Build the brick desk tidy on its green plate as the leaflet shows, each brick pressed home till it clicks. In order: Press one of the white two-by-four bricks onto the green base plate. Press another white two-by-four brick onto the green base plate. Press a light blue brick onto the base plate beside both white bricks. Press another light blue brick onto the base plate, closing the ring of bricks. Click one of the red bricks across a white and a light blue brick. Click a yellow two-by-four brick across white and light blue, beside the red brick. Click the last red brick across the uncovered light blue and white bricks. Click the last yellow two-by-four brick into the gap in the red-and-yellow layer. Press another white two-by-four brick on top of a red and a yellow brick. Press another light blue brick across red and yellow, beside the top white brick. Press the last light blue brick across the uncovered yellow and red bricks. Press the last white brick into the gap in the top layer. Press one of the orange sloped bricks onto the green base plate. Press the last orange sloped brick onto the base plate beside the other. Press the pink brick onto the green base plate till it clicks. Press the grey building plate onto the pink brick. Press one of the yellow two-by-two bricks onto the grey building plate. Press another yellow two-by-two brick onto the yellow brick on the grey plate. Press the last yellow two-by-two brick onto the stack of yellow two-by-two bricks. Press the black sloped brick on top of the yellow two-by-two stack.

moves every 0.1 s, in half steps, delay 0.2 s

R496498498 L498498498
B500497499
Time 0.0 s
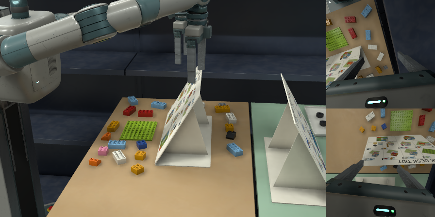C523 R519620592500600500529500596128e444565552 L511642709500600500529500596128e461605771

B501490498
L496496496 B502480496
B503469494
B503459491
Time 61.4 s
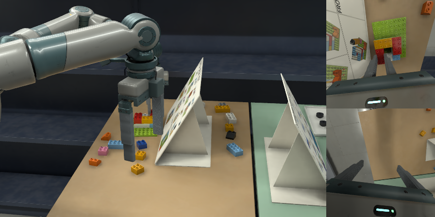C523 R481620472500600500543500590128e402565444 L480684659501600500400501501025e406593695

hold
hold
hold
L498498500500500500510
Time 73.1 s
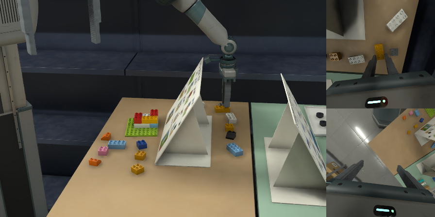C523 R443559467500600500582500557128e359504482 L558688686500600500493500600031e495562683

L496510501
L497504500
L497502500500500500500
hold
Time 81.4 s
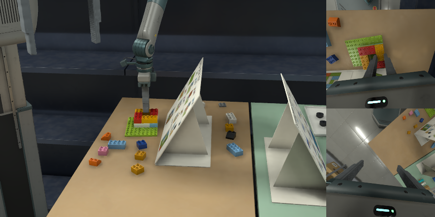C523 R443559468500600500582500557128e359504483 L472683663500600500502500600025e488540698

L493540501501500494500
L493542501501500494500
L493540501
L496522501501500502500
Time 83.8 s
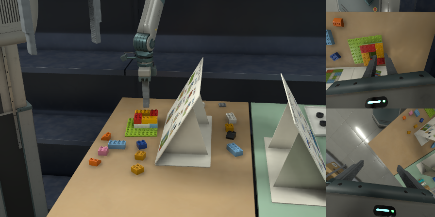C523 R443559468500600500582500557128e359504483 L472675663500600500499500600029e486533700

L540432534500450500500
L543436535499448498500
L544438536499448498500
L546440535499448498500
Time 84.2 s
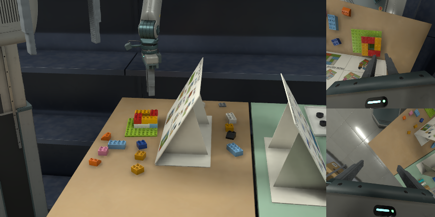C523 R443559468500600500582500557128e359504483 L478664667499600500476500597032e481520704

L547440536500448500500
L552444535500448500500
L553446537500448500500
L557450539500448500500e485456491
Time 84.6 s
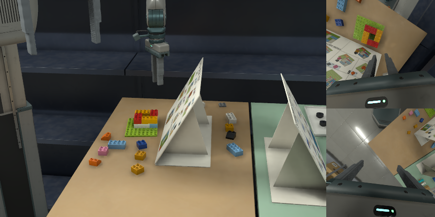C523 R443559468500600500582500557128e359504483 L485655673500600500450500587032e476509706

L558456540500448500500
L564464541499448498500
L565476543499448498500
L565492543499448498500
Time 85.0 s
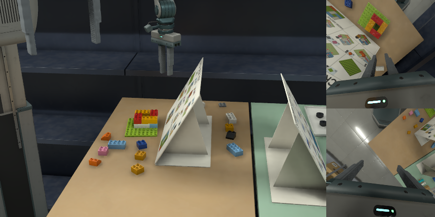C523 R443559467500600500582500557128e359504483 L495647678499600500428500569032e473501704

L564508544500448500500
L558524546500448500500
L554536549502448499500
L549544548502448499500
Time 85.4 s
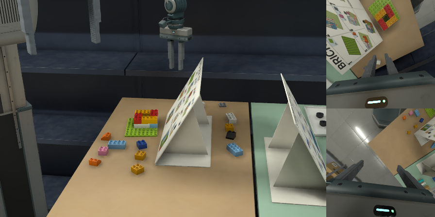C523 R443559468500600500582500557128e359504483 L504645684500600499413500549032e472501705

L546550548502448499500
L543552547502448499500
L542554546502448499500
L539558543502448499500
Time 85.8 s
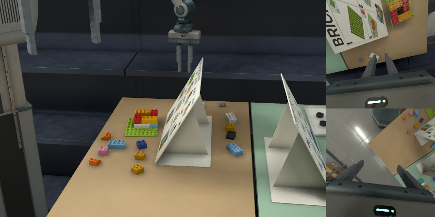C523 R443559468500600500582500557128e359504482 L514651692499600500402499520032e475509706

L539560538502448499500
L536564532500448497500
L533568528500448497500
L526574520500450497500
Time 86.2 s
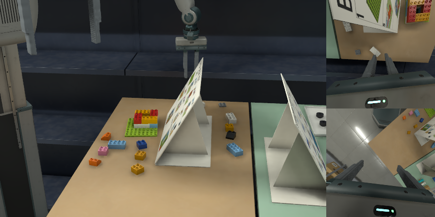C523 R443559468500600500582500557128e359504482 L521661699499600500400499491032e480518705

L523576512502450499500
L518580503502448499500
L514578499502448499500
L509574495502452499500
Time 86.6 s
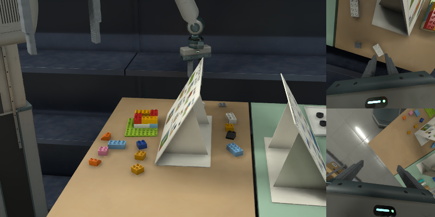C523 R443559468500600500582500557128e359504482 L526672702500600500407500464032e484530702

L506564495502460499500
L500552497502474499500
L499538498
L497528500499494498500
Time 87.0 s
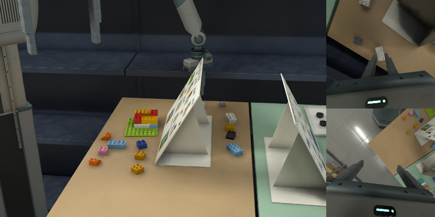C523 R443559467500600500582500557128e359504482 L528684701500600500419500441032e489541698

L497520500
L497514500
hold
hold
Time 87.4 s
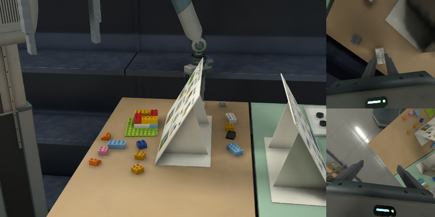C523 R443559468500600500582500557128e359504482 L528690701500600500423500436032e490546695

hold
hold
L497502500500500500469
hold
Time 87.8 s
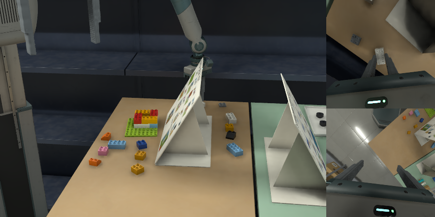C523 R442559467500600500582500557128e359504482 L528690701500600500423500436032e490547695

hold
hold
L502492499500508503500
L510474500500518503500
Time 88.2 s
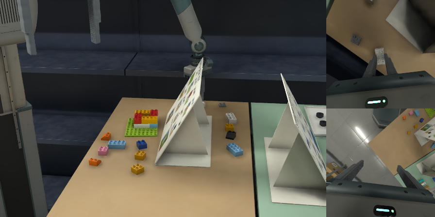C523 R443559467500600500582500557128e359504483 L528690701501600500423501436028e490546695

L521448501500532500500
L528424503500540500500
L524410498500548500500
L519404498500550500500
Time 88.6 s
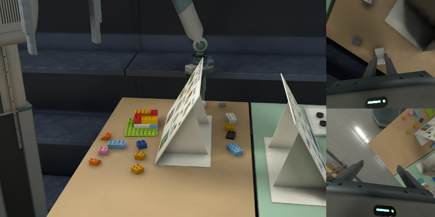C523 R443559468500600500582500557128e359504482 L530688701500600500419500442028e490545696

L504404492500550500500
L486408488500550500500e468434533
L462418482498552501500e464428532
L443430474498552501500e464432529
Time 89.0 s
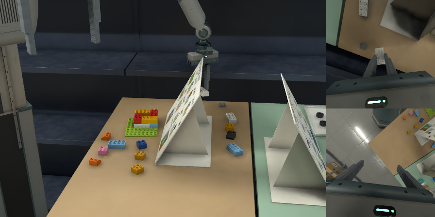C523 R443559467500600500582500557128e359504482 L534674701500600500407500464028e487535700

L427444469498552501500
L417456464500550500500
L415464461500550500500
L412472458498550501500
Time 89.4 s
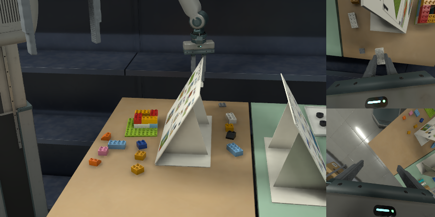C523 R443559468500600500582500557128e359504482 L527663698500600500400500492028e481523705

L412476455498552501500
L412480455498552501500
L413482452498552501500
L413484449498552501500
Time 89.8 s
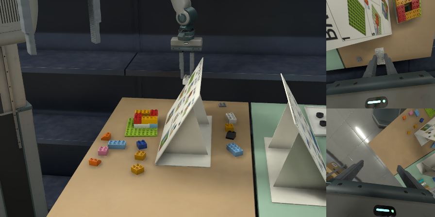C523 R443559467500600500582500557128e359504482 L514658692500600500402500519028e478514705

L413486446500550500500e500480490
L416488444500550500500e496488498
L418490443500550500500e490500510
L418494440498552501500
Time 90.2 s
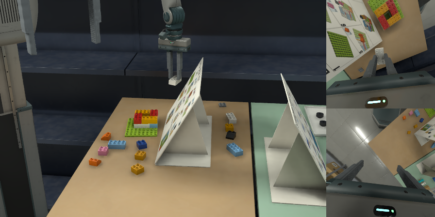C523 R443559467500600500582500557128e359504482 L501656685500600500411500546028e478508703

L421498437498552501500
L425502435498552501500
L428508432500550500500
L431512430500550500500
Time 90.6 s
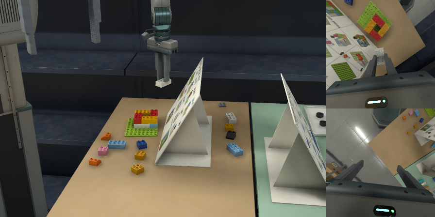C523 R443559468500600500582500557128e359504482 L488655676500600500427500568028e476508705

L437520428500550500500
L442530428500552500500
L449540430500552500500
L455550431500552500500
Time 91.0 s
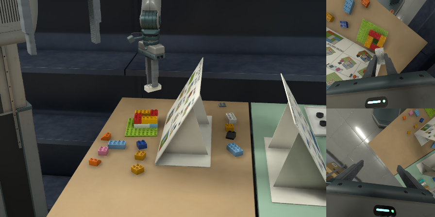C523 R443559467500600500582500557128e359504482 L478657665500600500448500585028e478514705

L463560435499550498500
L471568439499550498500
L477570449499548498500
L484566461500542500500
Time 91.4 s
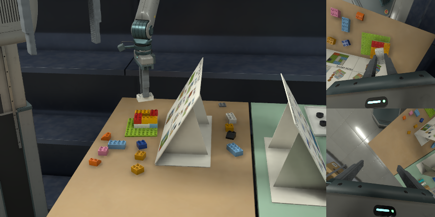C523 R443559468500600500582500557128e359504482 L471663656500600500471500596028e485527701

L491550476500532500500
L493530488
hold
hold
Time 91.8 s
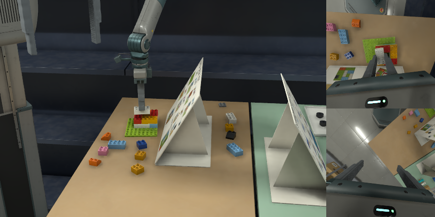C523 R443559467500600500582500557128e359504482 L468675647500600500497500600028e490541696

hold
hold
hold
L496502501493500501500
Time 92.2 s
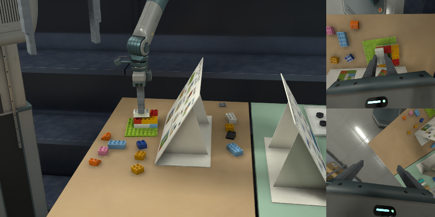C523 R443559468500600500582500557128e359504482 L468676647500600500501500600028e490543695

L496508501485500504500
L495512504
L496514501
L494526499
L493538498
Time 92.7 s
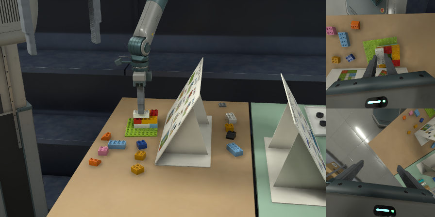C523 R443559467500600500582500557128e359504482 L467677647498600495501505600028e490542696

L492536499
L493530501498500501500
L494516499
L497502500
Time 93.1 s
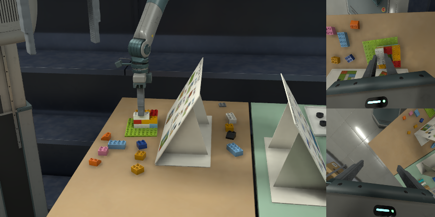C523 R442559468500600500582500557128e359504482 L467679647499600493501507600028e490543695

L497498500
hold
hold
hold
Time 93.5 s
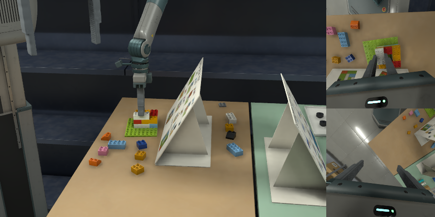C523 R443559468500600500582500557128e360504483 L467679647499600492501508600028e490543696

hold
hold
hold
L497498503501500502510
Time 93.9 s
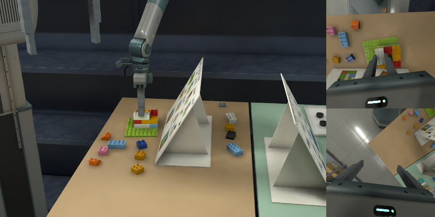C523 R443559467500600500582500557128e359504482 L467679647498600493501508600028e490543696

L497496503
hold
L496496501
L496492501
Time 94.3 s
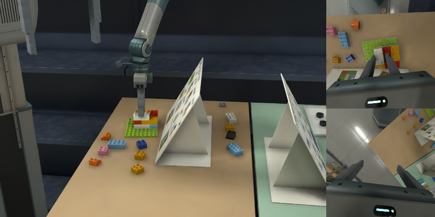C523 R443559468500600500582500557128e359504482 L467679647497600493501507600038e490542696

L496488501500500500492
L497474500
L496462498
L490450485502502499500
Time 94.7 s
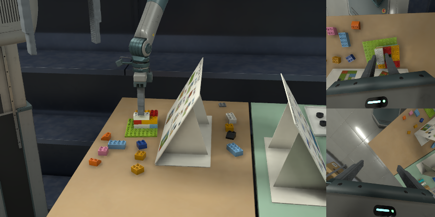C523 R443559468500600500582500557128e359504482 L467678647497600493501507600030e490542696

L479446468
L466462438503504497500
L451486414503506497500
L443514394504506499500
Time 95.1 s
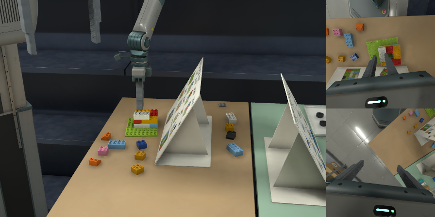C523 R443559468500600500582500557128e359504482 L466671644498600494502506600030e489538697

L440532387506506498500
L439542382506506498500
L439548382505506496500e524654396
L439552390505508496500
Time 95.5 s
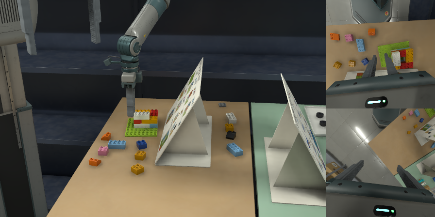C523 R443559467500600500582500557128e359504483 L458673629498600497505504600030e493551691

L444556399
L456554423503506497500
L470550447
L483542473
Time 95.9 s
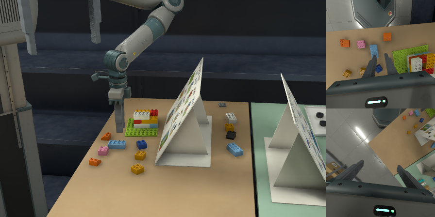C523 R443559467500600500582500557128e359504482 L448682612499600499508501600030e495574675

L491534489
L494528499
L497522503
hold
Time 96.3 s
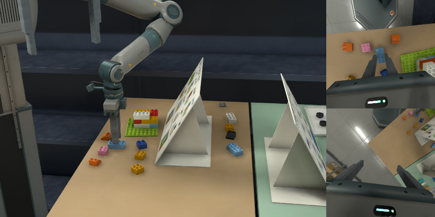C523 R443559468500600500582500557128e359504482 L446688607500600500510500600030e494585667

L497506500
hold
hold
hold
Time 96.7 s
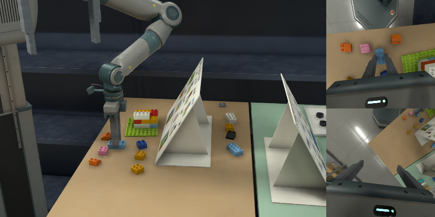C523 R443559468500600500582500557128e359504482 L446690607500600499510501600030e493586667

hold
L497502503502500499470
hold
hold
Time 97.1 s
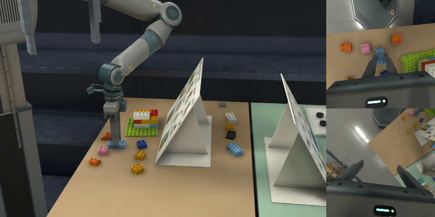C523 R443559468500600500582500557128e359504482 L446690607500600499510501600030e493586667

hold
L498500501501502502500
L503486510501508502500
L509468521500518500500
L518452535500530500500
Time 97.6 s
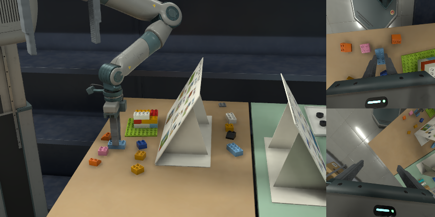C523 R443559468500600500582500557128e359504483 L446690607500600500510500599028e493586667

L524446545500542500500
L526448551500548500500
L528450554500552500500
L531454557500552500500
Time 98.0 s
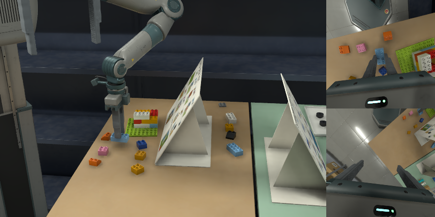C523 R443559468500600500582500557128e359504482 L449684612500600500526500597028e495579671

L531454557500554500500
L532454559500554500500
L532454559502554499500
L532458562502554499500
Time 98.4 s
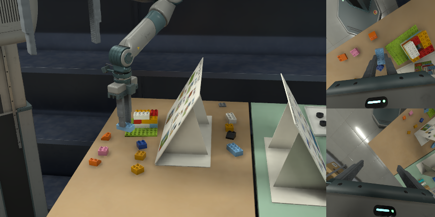C523 R443559468500600500582500557128e359504482 L454678620500600500549500587028e496567679

L529462564500552500500
L525468570500552500500
L520474573500552500500
L516482577500554500500
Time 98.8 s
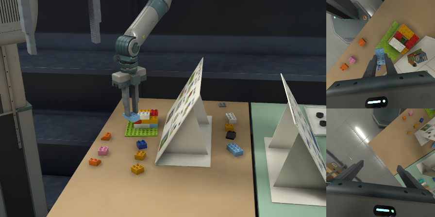C523 R443559468500600500582500557128e359504482 L460671630500600500574500567028e494554688

L511486578500554500500
L510492579500554500500
L505496580502554499500
L501502581502554499500e477456529
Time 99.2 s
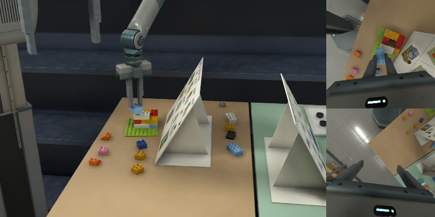C523 R443559468500600500582500557128e359504482 L463668642500600500590500543028e490542695

L499508578502552499500e480466523
L497520567500548500500e490482510
L496526552500542500500e498498501
L495524532500530500500
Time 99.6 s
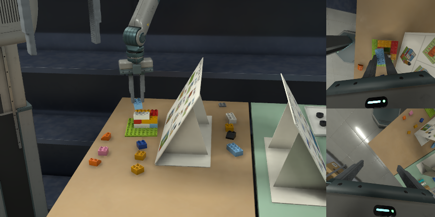C523 R443559467500600500582500557128e359504482 L464669654500600500599500515028e487534700

L495514517
hold
hold
hold
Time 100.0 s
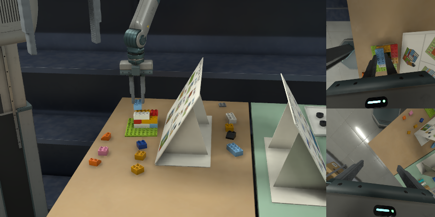C523 R443559468500600500582500557128e359504482 L464672659500600500600500499028e486534700

hold
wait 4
L498510501501500507500
L498522501502500512500
L500530500502500512500
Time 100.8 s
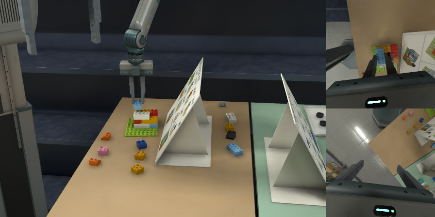C523 R443559468500600500582500557128e359504482 L464672659500600500600500499028e487534700

L499528498
L497522497
L496520498
L494528499
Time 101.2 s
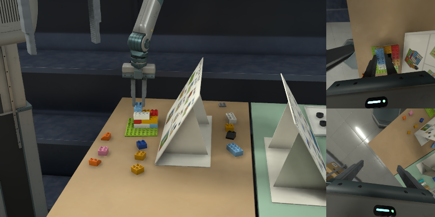C523 R443559467500600500582500557128e359504482 L464676659494600501600506499028e488537699

L493540501
L493536501
L494530499
L496516501
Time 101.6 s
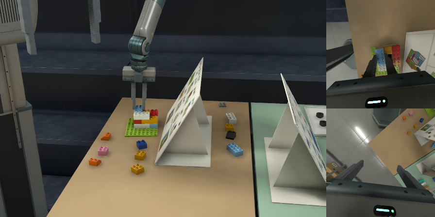C523 R443559467500600500582500557128e359504482 L464679659494600501600506499028e489540697

L497502500
L497500500
hold
hold
